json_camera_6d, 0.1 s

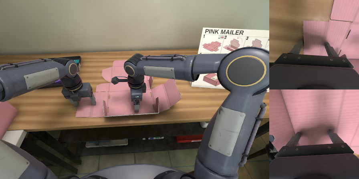R 5 58 649, 0 66 75, -8 -75 66, 100. L -243 68 640, 5 66 75, 100 -9 0, 80. Base. Camera 541, 0 -66 -75
{"right": {"position": [0.005, 0.058, 0.649], "rotation": [-0.997, 0.062, -0.049, -0.079, -0.749, 0.658], "gripper": 0.100}, "left": {"position": [-0.243, 0.068, 0.640], "rotation": [-0.067, -0.749, 0.659, 0.996, -0.086, 0.004], "gripper": 0.080}, "base": [0.000, 0.000, 0.000]}

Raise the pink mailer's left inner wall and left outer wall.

{"right": {"position": [0.006, 0.064, 0.659], "rotation": [-0.997, 0.059, -0.044, -0.074, -0.751, 0.656], "gripper": 0.100}, "left": {"position": [-0.237, 0.069, 0.641], "rotation": [-0.066, -0.749, 0.659, 0.996, -0.086, 0.002], "gripper": 0.080}, "base": [0.000, 0.000, 0.000]}
